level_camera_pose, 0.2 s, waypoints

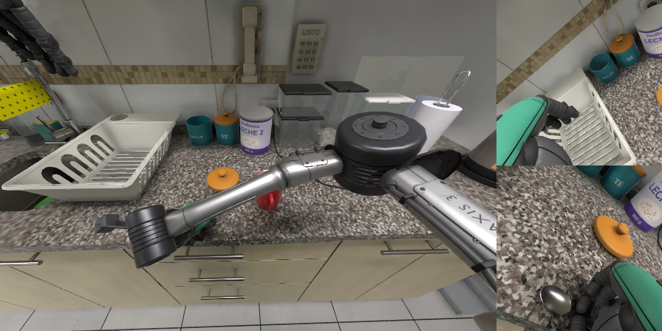R -132 412 224, 1 100 1, 14 -1 99, 0, tips 18 36 106, 19 54 107, 6 44 69, -10 40 61, -21 40 55. L -300 49 257, 0 100 0, 3 0 -100, 96, tips 15 12 123, 21 -106 124, 4 -106 125, -13 -107 122, -28 -104 102. Camera 1307, 0 63 78, 100 0 0
R467603306501600501514499599000t500500500i500500500m500500500r500500500l500500500 L425512314500600500503500400096t500500500i500500500m500500500r500500500l500500500

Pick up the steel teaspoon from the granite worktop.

R467603306500600501513499599000t500508496i501493496m500500497r500500497l500500498
